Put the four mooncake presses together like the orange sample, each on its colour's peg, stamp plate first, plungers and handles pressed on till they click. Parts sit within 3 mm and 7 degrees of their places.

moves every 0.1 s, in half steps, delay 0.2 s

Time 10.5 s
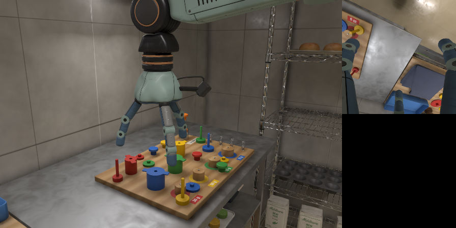C515 R490549379499600500434500425142t500418647i571541647m429541647e568479341

hold
B501499500
B503495500
B507490500
B511485500
B514480500
B517476500
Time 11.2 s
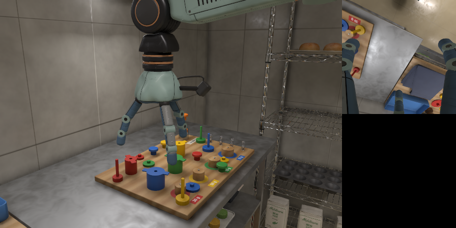C515 R490549381499600500434500425142t500418647i571541647m429541647e568479343

B520473501
B522470501
B524467500
B525465500
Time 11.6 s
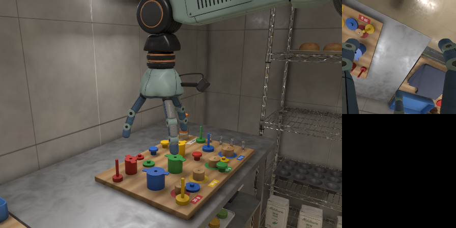C515 R491549394499600500434500425142t500418647i571541647m429541647e569479355

B526463501
B527463501
B527463500
B526464500
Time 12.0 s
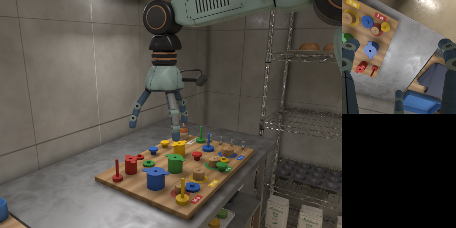C515 R492549412499600500435500424142t500418647i571541647m429541647e571479374

B525465500
B524467501
B523469501
B520472500
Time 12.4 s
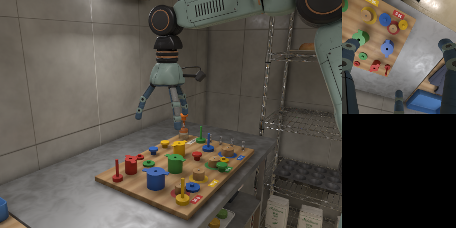C515 R494549432499600500435500424142t500418647i571541647m429541647e572479393

B517476500
B514480500
B511484500
B508489500
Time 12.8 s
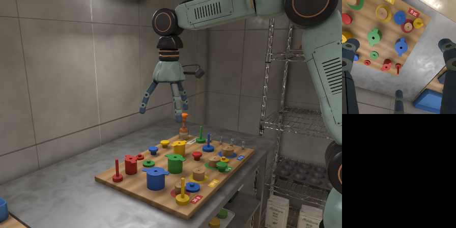C515 R495549448499600500435500424142t500418647i571541647m429541647e574479411

B504494500
hold
hold
hold
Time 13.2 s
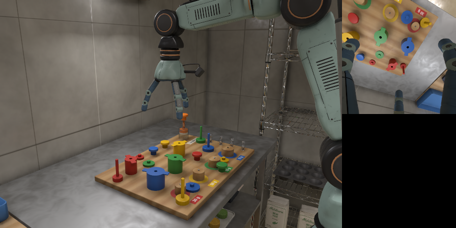C515 R496549453499600500435499424142t500418647i571541647m429541647e574479414

hold
hold
hold
R502494502t500511500i491495500m509495500
R507488503500500498500t500512500i490494500m510494500
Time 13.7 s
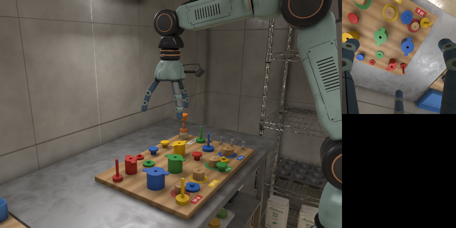C515 R496549453499600500435500424142t500418647i571541647m429541647e574479414

R511488504t500511500i490495500m510495500
R515490506t500507499i491495499m509495499
R528492510t500506500i491495500m509495500
R539494514t500505500i491494500m509494500
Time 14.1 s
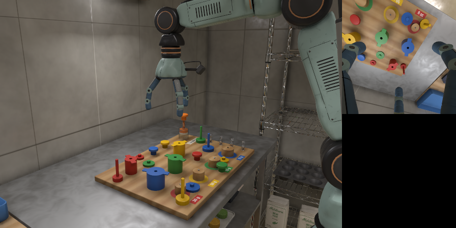C515 R497547453500600500435500424125t500430647i561535647m439535647e575478414

R545500517500498500500t500506500i490494500m510494500
R547504517t500507500i490494500m510494500
R547512517t500508500i490494500m510495500
R550516518t500508500i490494500m510494500
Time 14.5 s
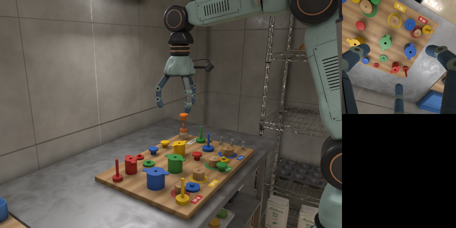C515 R506546457500600500435500424101t500438647i549528647m451528647e581476412

R550522520500498500500t500508500i490494500m510494500
R550524518t500508500i490494500m510494500
R547528517t500508500i490495500m510494500
R545530517t500511500i495497500m505497500
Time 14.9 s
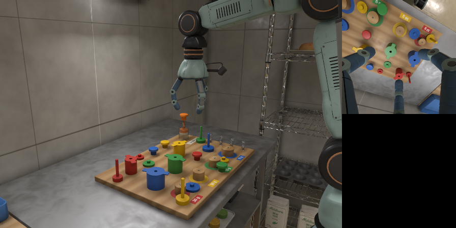C515 R515549460500600500436500423080t500446647i539522647m461522647e585475410

R543534515500498498500t500512500i496498500m504498500
R541536516t500512500
R539538514t500504499i492496498m508496498
R539540514502498500500t500513496i480489492m520489492
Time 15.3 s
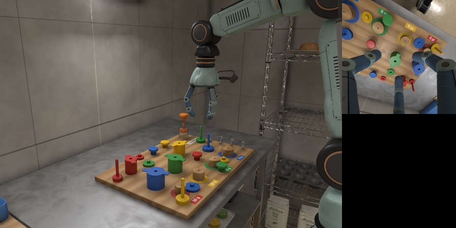C515 R525556464500600500436500423059t500458647i531518647m469518647e588474408

R534544513t500502500i501500500m499500500
R530546511t500501501i506503502m494503502
R528548510
R526548510500498500500i505503501m495503501
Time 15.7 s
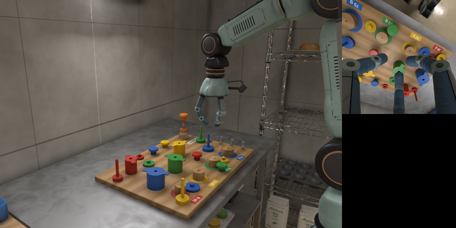C515 R534566468500600500437500422037t500469645i521512644m479512644e589474407

R524550508
R519552507
R517552505
R513550504
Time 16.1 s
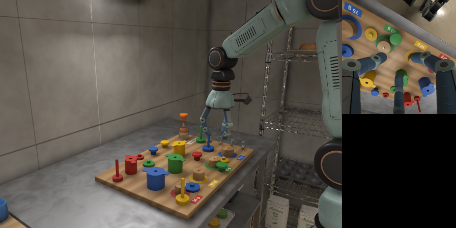C515 R539576470500600500438500422051t500467647i529517647m471517647e588474409

R511548502500498500500
R507546503
R504536501
R502528502
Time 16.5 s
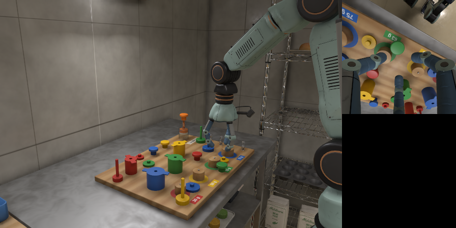C515 R542588471500600500439500421051t500466647i529517646m471517646e584476414

R502520502
R502516500
hold
hold
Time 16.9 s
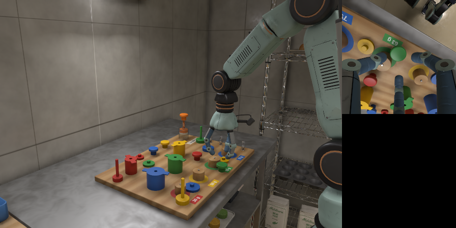C515 R543593471500600500439500421051t500466647i529517646m471517646e582477416

R498500500
hold
R500500500
hold
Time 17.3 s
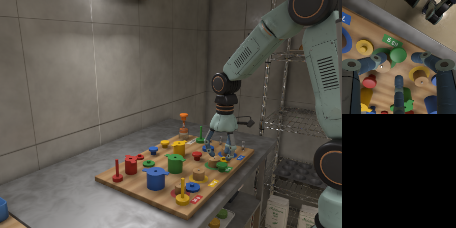C515 R543595471500600500439500421051t500466647i529517646m471517646e582477416

R502506502
R503518504
R503530504
R502540502
R502538500
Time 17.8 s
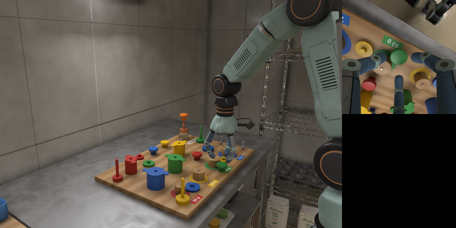C515 R543597472500600500439500421051t500466647i529517646m471517646e581477417

R500528500
R500516500
hold
hold
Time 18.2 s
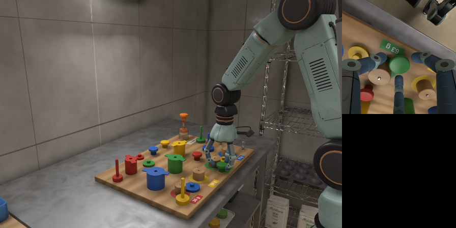C515 R543604472500600500439500421051t500466647i529517646m471517646e578479422

hold
Rt500505500i496498500m504498500
hold
Rt500505500i496498500m504498500
Rt500505500i496498500m504498500
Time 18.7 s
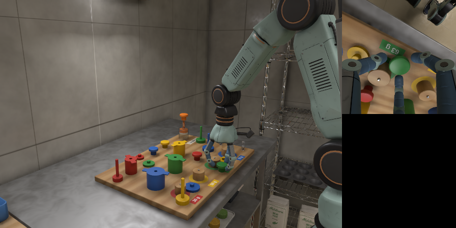C515 R543605472500600500439500421048t500469647i528516646m472516646e578479422

Rt500505500i496498500m504498500
Rt500505500i496498500m504498500
Rt500503500i499499500m501499500
Rt500505498i493496497m507496497
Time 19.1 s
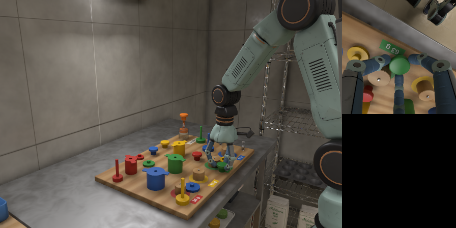C515 R543605472500600500439500421037t500475647i523514647m477514647e578479422

Rt500511495i486491493m514491493
Rt500515493i481488490m520488490
R500494500m519489491
R500480500i482490492
R497458505
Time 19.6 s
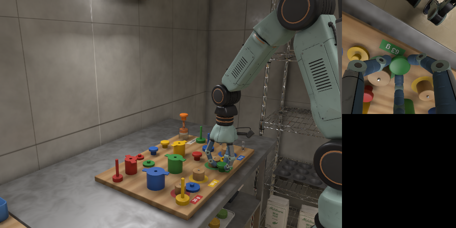C515 R543605472500600500439500421034t500476646i522513646m478513646e578479422

R494434511
R487428531
R475436557
R465456581
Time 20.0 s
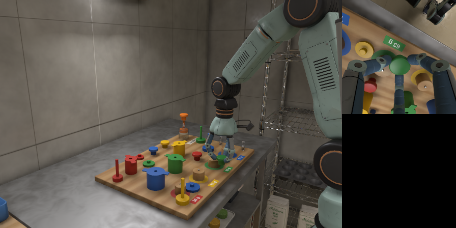C515 R542594474500600500439500421034t500477646i522513646m478513646e582477417

R459476594
R457492596
R457504596
R457514598
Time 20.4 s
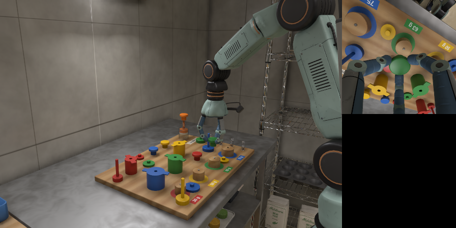C515 R535586488500600500439500421034t500477646i522513646m478513646e577481425

R457524596
R458532592
R460538590
R465548581
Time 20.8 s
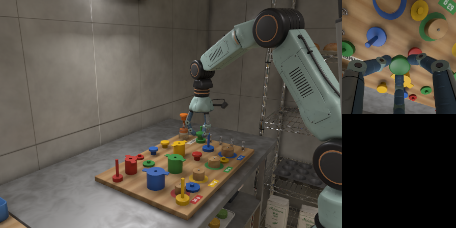C515 R526588509500600499439500421034t500477646i522513646m478513646e568492441

R470560568i481491491m517489491
R481558546
R491544520
R497526505
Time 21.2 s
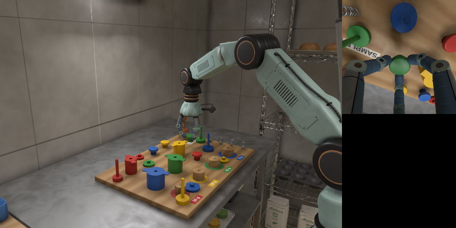C515 R518600527500600499439500421034t500477646i522513646m478513646e560510458

R500510498
hold
R500500500
hold
